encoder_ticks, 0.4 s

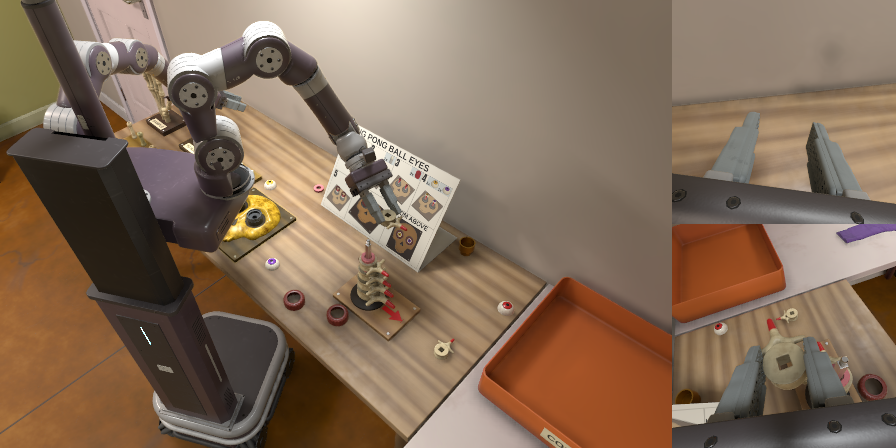R joints 60 -7 69 91 -87 50 -35, 86 -575 272, -54 -60 -60, -75 66 1, 37. L joints 1 49 51 41 94 39 49, 643 61 151, 53 -62 -58, -76 -65 0, 46. Torso joints 789. Base. Camera -739 -715 1093, 67 22 -71, 26 -96 -5
2733,1973,2830,3087,1060,2613,1655,37,2063,2608,2629,2519,3113,2494,2610,46,789,0,0,2048

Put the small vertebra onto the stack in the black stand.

2741,1960,2842,3098,1044,2612,1670,32,2064,2607,2630,2520,3114,2494,2610,46,789,0,0,2048
